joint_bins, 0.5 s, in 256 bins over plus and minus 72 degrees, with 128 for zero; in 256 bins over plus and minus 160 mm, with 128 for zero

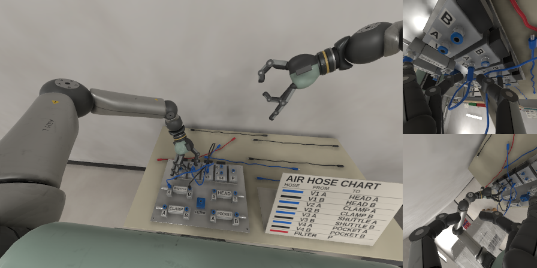R joints 130 61 -115 107 -39 40 -66, 559 -150 1314, 19 76 -62, -59 -41 -69, 31, tips 0 -25 129, 23 102 129, 0 23 130, -23 103 129. L joints 93 29 -121 91 -52 37 -69, 442 85 946, -45 -37 -81, 70 -71 -7, 24, tips 0 22 145, 23 -100 131, 0 -20 147, -23 -101 130. Torso joints 832. Base. Head 6 49. Camera 133 7 1556, 65 7 -76, 10 -99 0

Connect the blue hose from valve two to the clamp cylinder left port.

128 128 128 128 128 128 128 61 128 128 128 128 128 128 128 128 128 128 128 128 141 132 128 127 119 140 123 48 128 128 128 128 128 128 128 128 128 128 128 128 128 128 128 128 128 128
